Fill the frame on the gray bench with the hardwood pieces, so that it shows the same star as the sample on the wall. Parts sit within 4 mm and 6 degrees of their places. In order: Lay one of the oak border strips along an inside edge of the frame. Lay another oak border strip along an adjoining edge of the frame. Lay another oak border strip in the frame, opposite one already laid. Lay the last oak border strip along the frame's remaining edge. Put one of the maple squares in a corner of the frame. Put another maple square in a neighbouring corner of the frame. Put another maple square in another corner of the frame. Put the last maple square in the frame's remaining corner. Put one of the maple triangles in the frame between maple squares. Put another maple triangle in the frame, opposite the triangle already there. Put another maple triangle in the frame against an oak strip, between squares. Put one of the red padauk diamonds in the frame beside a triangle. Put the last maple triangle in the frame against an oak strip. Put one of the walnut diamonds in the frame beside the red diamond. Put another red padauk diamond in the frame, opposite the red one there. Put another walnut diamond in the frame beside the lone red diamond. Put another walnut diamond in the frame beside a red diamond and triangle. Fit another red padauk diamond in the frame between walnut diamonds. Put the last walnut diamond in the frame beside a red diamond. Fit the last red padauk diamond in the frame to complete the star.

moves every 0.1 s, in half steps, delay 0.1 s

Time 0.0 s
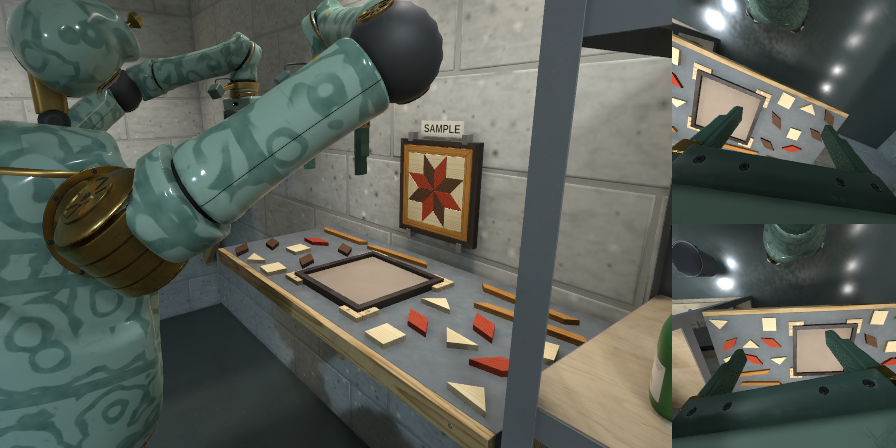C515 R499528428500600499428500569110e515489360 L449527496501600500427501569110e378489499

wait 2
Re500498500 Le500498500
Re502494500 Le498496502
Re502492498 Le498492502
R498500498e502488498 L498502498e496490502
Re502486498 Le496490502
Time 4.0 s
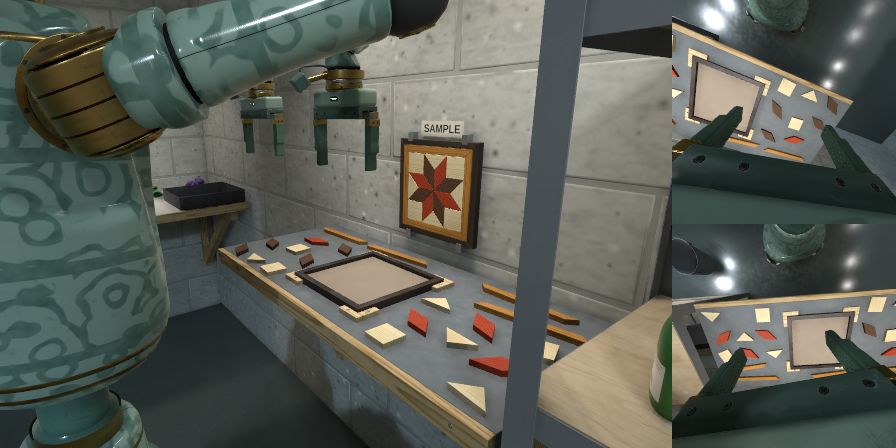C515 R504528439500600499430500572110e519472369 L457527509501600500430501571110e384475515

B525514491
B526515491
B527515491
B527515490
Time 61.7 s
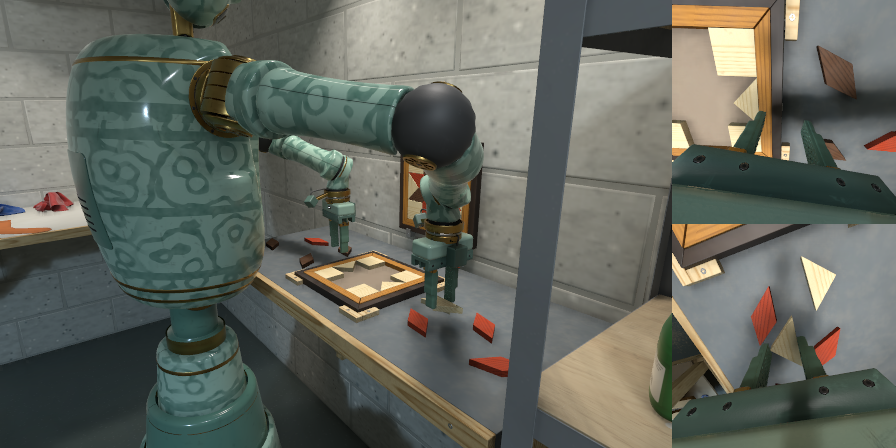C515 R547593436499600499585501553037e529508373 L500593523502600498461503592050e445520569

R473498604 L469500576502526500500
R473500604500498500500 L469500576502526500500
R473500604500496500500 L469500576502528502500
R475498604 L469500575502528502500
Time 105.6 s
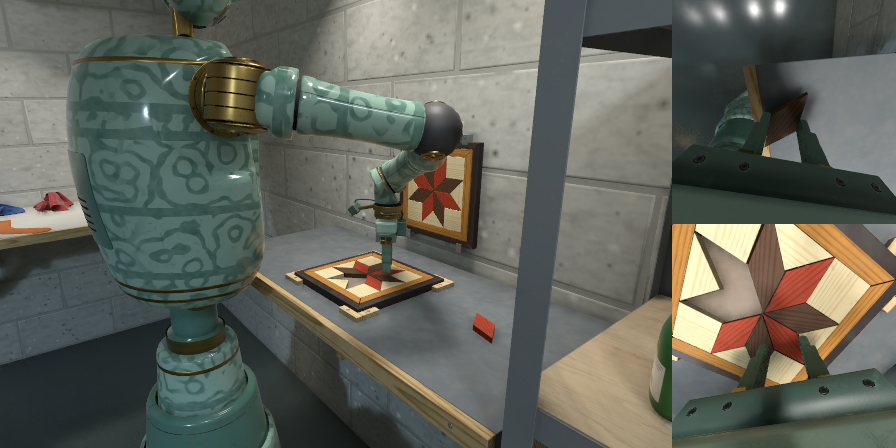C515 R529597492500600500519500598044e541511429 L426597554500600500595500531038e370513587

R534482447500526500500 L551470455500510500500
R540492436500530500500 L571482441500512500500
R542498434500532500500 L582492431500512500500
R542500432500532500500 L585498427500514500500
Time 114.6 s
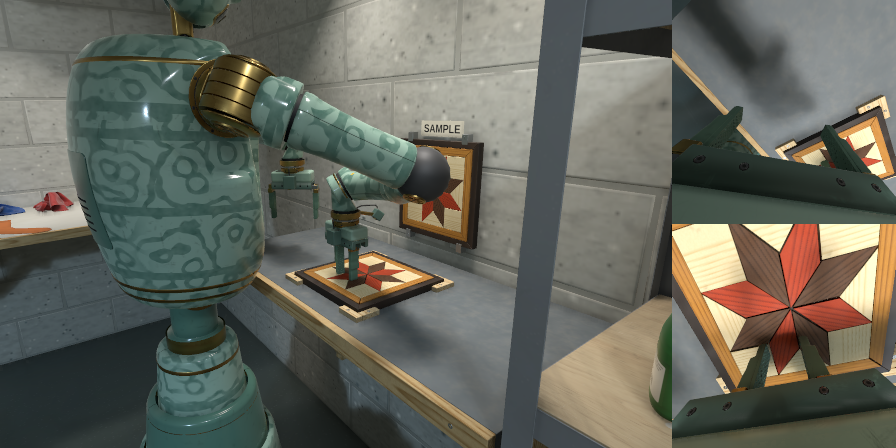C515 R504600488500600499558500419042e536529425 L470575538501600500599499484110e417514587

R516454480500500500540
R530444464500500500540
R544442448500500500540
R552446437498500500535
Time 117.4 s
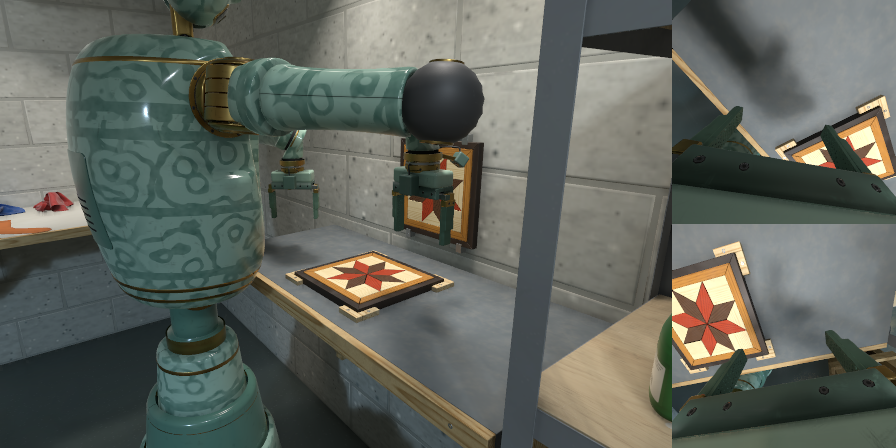C515 R539563446500600499558500419110e531501374 L470575538501600500599499484110e417514587

done
